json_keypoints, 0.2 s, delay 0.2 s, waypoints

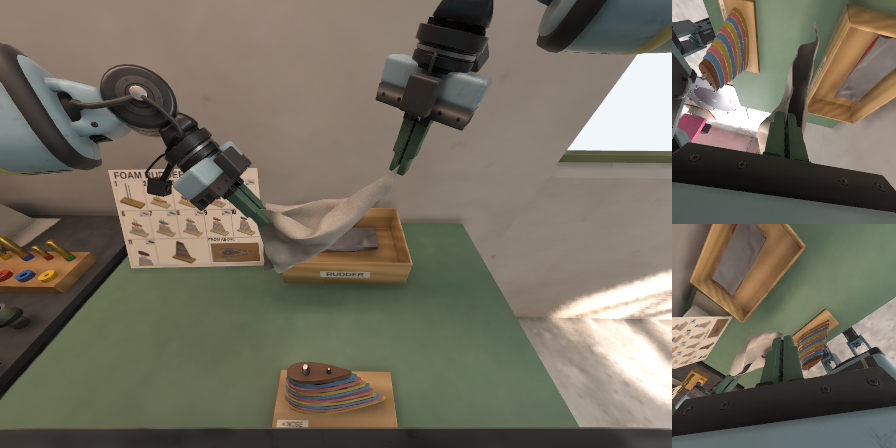R 460 -95 427, 1 16 -99, -57 -81 -14, 2. L 449 126 333, -11 -56 -82, 99 -8 -8, 3. Base. Head 0 43. Camera 159 0 588, 73 0 -68, 0 -100 0
{"right": {"points": [458.8, -114.3, 545.8, 466.4, -86.4, 428.8, 453.9, -104.2, 425.8]}, "left": {"points": [462.5, 193.8, 430.9, 460.0, 125.2, 331.9, 437.5, 127.2, 333.7]}, "base": [0.0, 0.0, 0.000], "head": [-0.001, 0.752]}

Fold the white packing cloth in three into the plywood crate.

{"right": {"points": [463.4, -128.1, 536.6, 474.8, -107.6, 418.3, 455.5, -123.1, 416.3]}, "left": {"points": [465.7, 175.2, 455.9, 469.3, 125.6, 346.0, 444.2, 126.8, 347.5]}, "base": [0.8, 0.0, 0.000], "head": [-0.001, 0.749]}
